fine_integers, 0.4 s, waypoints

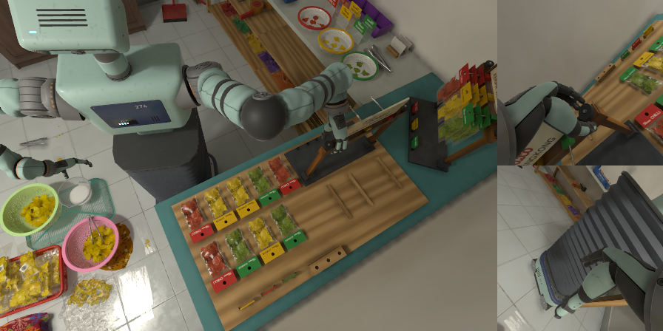R 63 -379 742, 1 0 -100, -50 87 -1, 81, tips 13 -10 103, 18 89 104, 3 90 105. L 252 580 1080, 0 0 -100, -94 -34 0, 38, tips 15 -15 104, 20 -67 105, 3 -64 105. Base. Camera 580 240 1749, -39 10 -91, 16 99 4
6316,-37863,74163,-8121,30238,-97,8060,1261,-1035,10330,1783,8900,10427,340,8963,10528,25184,57980,107996,25673,-18106,15,3830,1455,-1469,10439,1963,-6708,10548,320,-6410,10482,0,0,0

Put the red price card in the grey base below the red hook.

6308,-37837,74165,-8121,30239,-107,8060,1258,-1031,10331,1785,8896,10429,337,8961,10529,25135,58056,107992,25636,-18156,33,3745,1343,-1406,10434,1763,-6408,10548,323,-6504,10479,-1,3,3
